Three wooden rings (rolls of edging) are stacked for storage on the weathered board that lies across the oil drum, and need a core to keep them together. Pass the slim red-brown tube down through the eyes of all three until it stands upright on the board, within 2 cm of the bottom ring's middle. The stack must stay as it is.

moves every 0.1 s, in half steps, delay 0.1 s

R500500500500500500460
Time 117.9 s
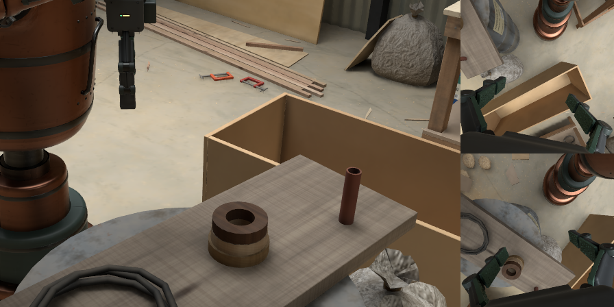C529 R461617513500600500487500599138e398570457 L527573619500600500487500599138e457523672

R515500498500502497460 L499500501
R541504494500504492460
R575506489501506484460
R601510486500508479460
R618510483499508475460
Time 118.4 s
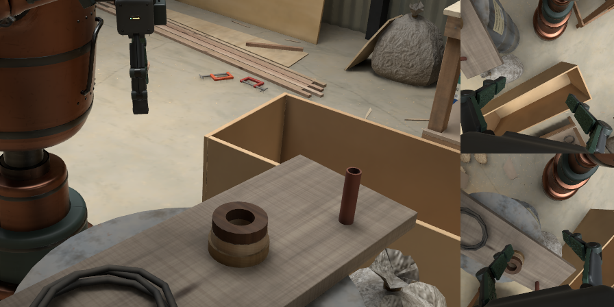C529 R471618511507600500490500599109e401568457 L527573619500600500487500599138e457523672

R625510481499508472460
R626510479500510470500
R626510479500510470500
R626512479500510470500
R628512481500510470500
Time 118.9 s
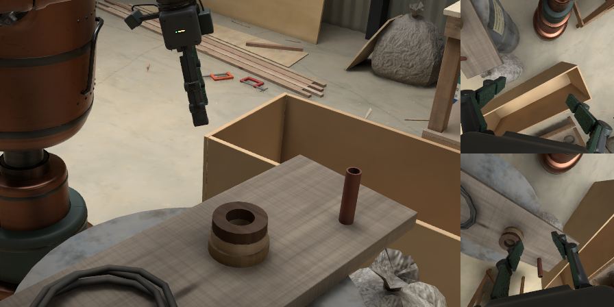C529 R496620507524597499497502600069e407563460 L527573619500600500487500599138e457523672

R627514482500510470500
R625516481500510470500
R625518481500510470500
R626520479500510470500
R625524481500510470500
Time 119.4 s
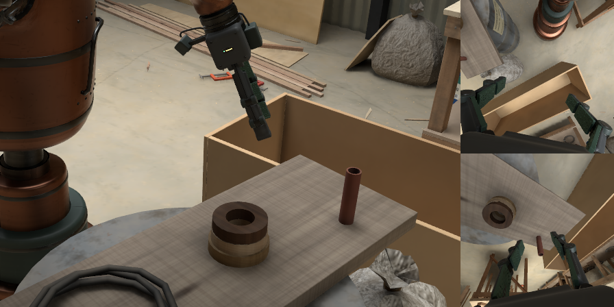C529 R523624503543590496505502600069e417554465 L527573619500600500487500599138e457523672

R622528481500508470500
R612532483499508472500e566468546
R600532485500508473500e563470549
R577532489500506479500
R556530492499504483500
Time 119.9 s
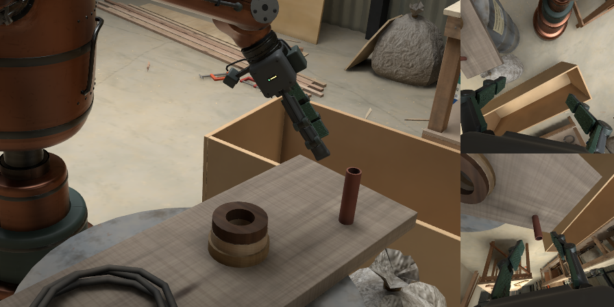C529 R549631499560580492512500599069e434546477 L527573619500600500487500599138e457523672

R534522495499504489500
L499498499
hold
hold
hold
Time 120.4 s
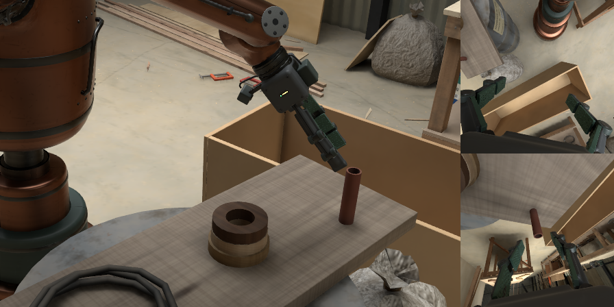C529 R554634498563577491514500599069e438545479 L527573619500600500487500599138e457523672

R501502501
R516522501
R530544500500498500500
R540558498
R540556498
R532542497
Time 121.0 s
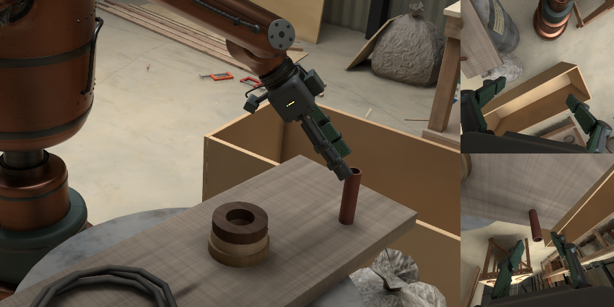C529 R558640498563577492513500599069e443547483 L527573619500600500487500599138e457523672

R524530497
R514516499
hold
hold
hold
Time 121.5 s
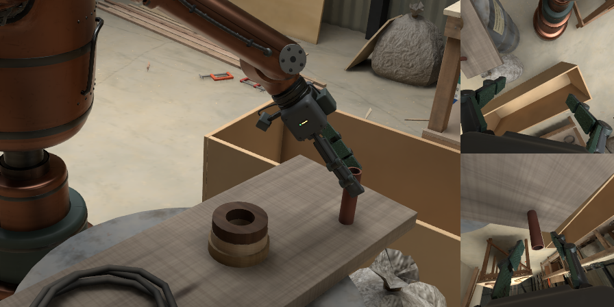C529 R563647498563577492513500599069e449550486 L527573619500600500487500599138e457523672

hold
hold
hold
R499498501
R499496501
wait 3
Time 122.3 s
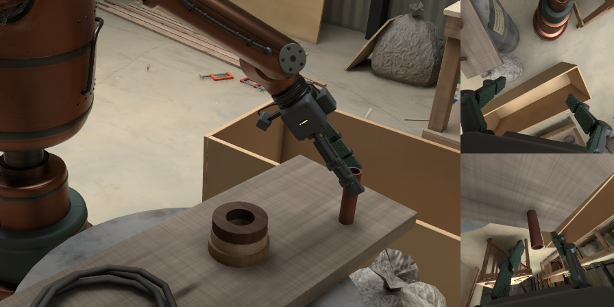C529 R563647498564577492513500599069e449550486 L527573619500600500487500599138e458524672

R500500500500500500460
R499500501500500500460
R499500501500500500460
R499498501500500500462
hold
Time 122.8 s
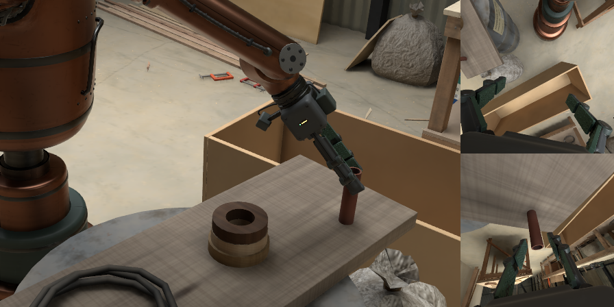C529 R563647498564577492513500599044e449550486 L527573619500600500487500599138e458524672

hold
hold
hold
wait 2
R500494500
R500474500
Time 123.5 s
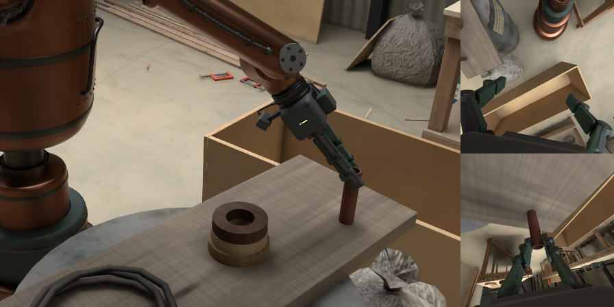C529 R563647498564577492513500599026e449550486 L527573619500600500487500599138e457523672

R497446500
R486416495e458470481
R468398487e440466470
R443404473e417476452
R420422463500500500500e397500432
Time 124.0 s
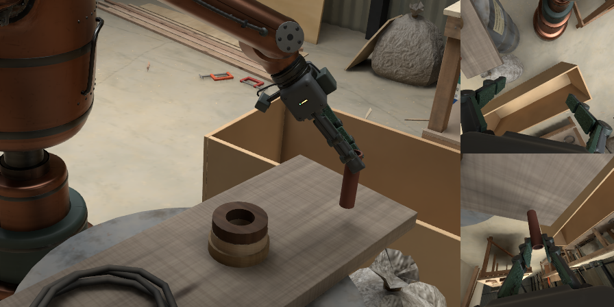C529 R560632496564577492513500599026e439545481 L527573619500600500487500599138e458523672

R403450453e382532415
R393468449
R387486446
R385494448e375632414
R385500448e376642431
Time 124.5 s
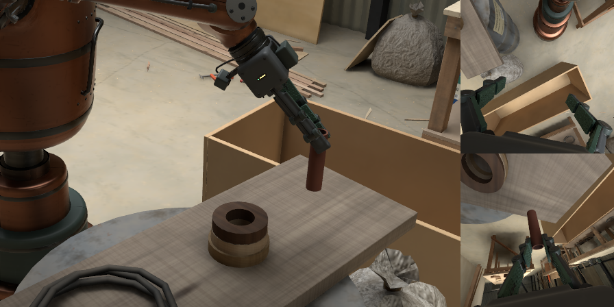C529 R539623486564576492512500599026e413560461 L527573619500600500487500599138e458524672

R387502446e383630454
R394504450e392606473
R410504456
R430508467499502501500
R451512477
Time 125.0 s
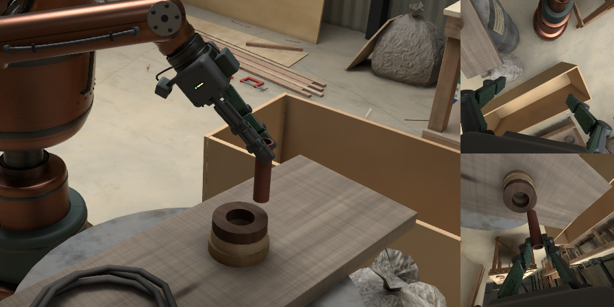C529 R518623477564576492512499599026e394581455 L527573619500600500487500599138e458523672

R471510487
hold
hold
R500500500
hold
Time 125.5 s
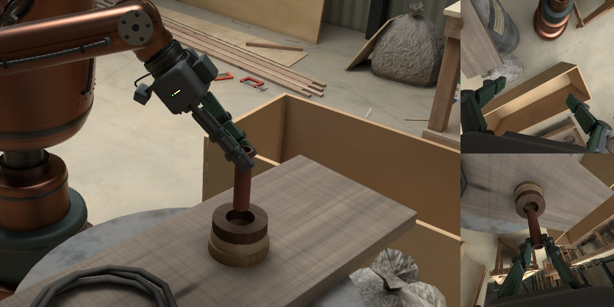C529 R512625474564576492513500599026e387586455 L527573619500600500487500599138e457523672

hold
hold
R499516504
R499534504
R499554504
R497562503
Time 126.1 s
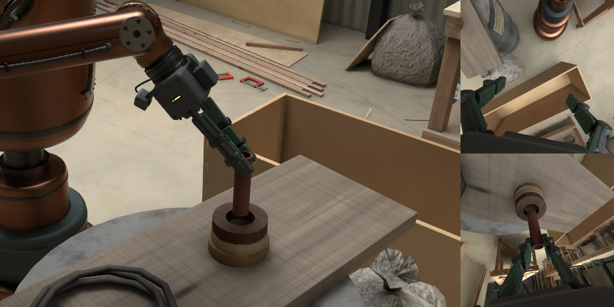C529 R512630474564577492513500599026e387587455 L527573619500600500487500599138e457523672

R499568501
R499568501
R500560500
R499550501
R499534501
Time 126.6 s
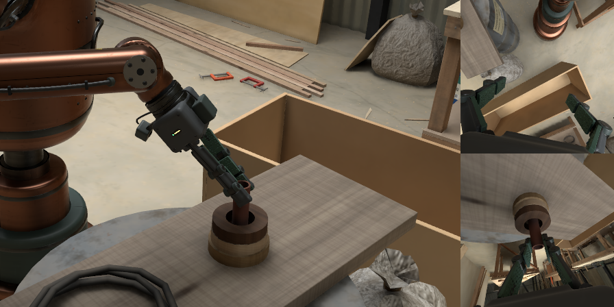C529 R512643474564576492513500599026e386589455 L527573619500600500487500599138e457523672

R497524500
hold
hold
hold
R499500501500500500540
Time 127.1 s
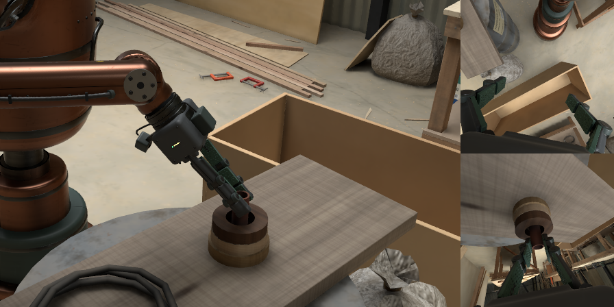C529 R512647474564576492513500599026e386591455 L527573619500600500487500599138e457523672

R499500501500500500540
R499500501500500500540
R500498500500500500534
hold
hold
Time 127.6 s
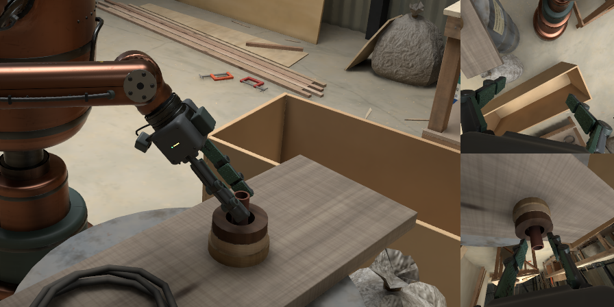C529 R512647474564576492513500599057e386591455 L527573619500600500487500599138e458523672

hold
hold
R497496503
R487478502
R475454504
R461424505
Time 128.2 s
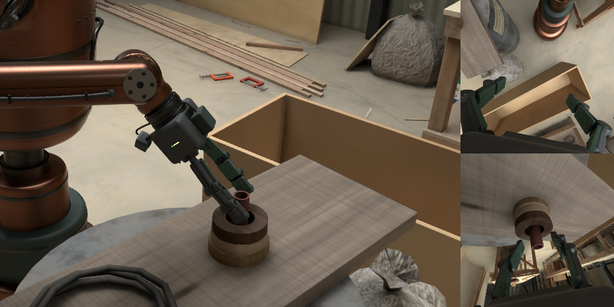C529 R511646474564576492513500599069e386591455 L527573619500600500487500599138e458523672

R455402508
R456396506
R464404508e479490502 Le499500501
R476436505
hold
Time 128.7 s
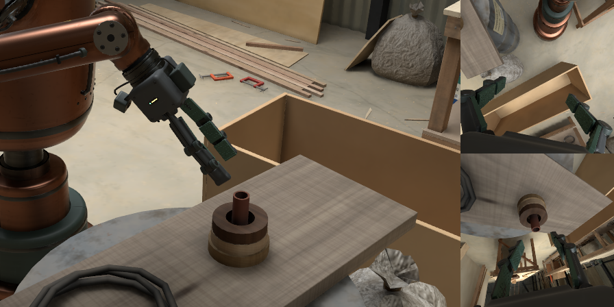C529 R503627475564576492513500599069e378591456 L527573619500600500487500599138e458523672

hold
hold
hold
hold
R499498501
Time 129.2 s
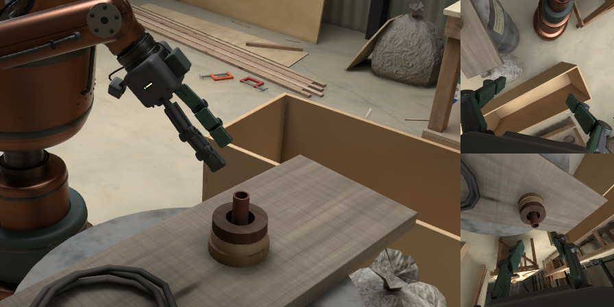C529 R501623476564576492513500599069e378590456 L527573619500600500487500599138e458524672

hold
hold
hold
hold
hold
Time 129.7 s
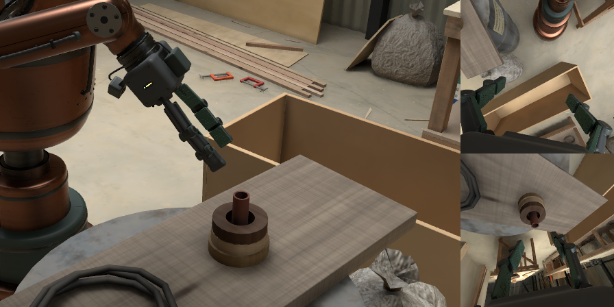C529 R501623476564576492513500599069e378590456 L527573619500600500487500599138e457523672

hold
hold
hold
hold
hold
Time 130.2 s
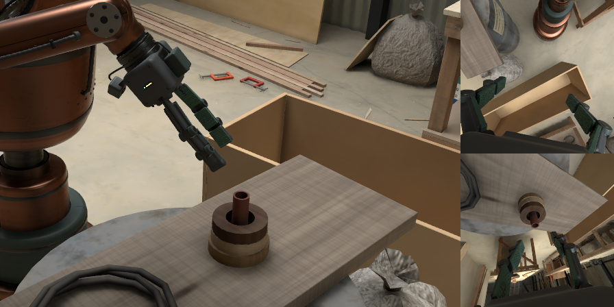C529 R501623476564576492513500599069e378590456 L527573619500600500487500599138e457523672

done
